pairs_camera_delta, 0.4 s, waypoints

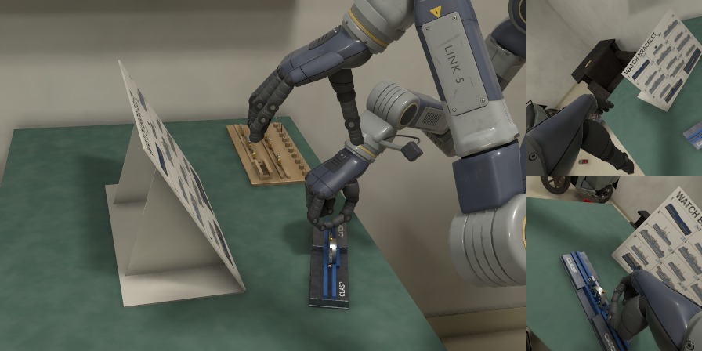R 114 92 1239, -3 89 45, -90 17 -40, 0, tips 18 39 106, 20 52 108, 6 44 68, -10 42 60, -21 40 55. L 54 -54 876, -4 90 44, 99 10 -13, 96, tips 15 12 123, 21 -106 124, 4 -106 125, -13 -107 122, -28 -104 102. Base. Camera 676, 3 -90 -44

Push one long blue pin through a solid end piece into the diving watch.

R: position x=+0 y=+15 z=+8 rotation rx=+0.1 ry=+0.1 rz=-0.2 thumb thumb_x=+1 thumb_y=+4 thumb_z=-1 index index_x=+0 index_y=-4 index_z=-2 middle middle_x=+0 middle_y=+0 middle_z=+0 ring ring_x=+0 ring_y=+0 ring_z=+0 little little_x=+0 little_y=+0 little_z=+0 | L: position x=-1 y=+0 z=+0 | base forward=+0 left=+0 turn_left=+0.0
